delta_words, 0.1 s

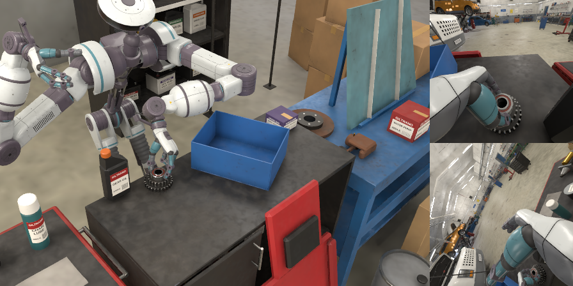R -460 713 1370, 100 4 -3, -4 25 -97, 119, tips 21 -14 152, 30 130 154, 6 130 155. L -184 1156 1354, -26 89 -38, -84 -1 55, 34, tips 22 -21 153, 21 -94 155, 9 -56 79. Camera 1217, 2 60 80, 100 -3 0

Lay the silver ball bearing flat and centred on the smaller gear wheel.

R right 0 tipaway 0t500500500 L right 0 tipaway 0 close 14t500493499i501507499m500500499
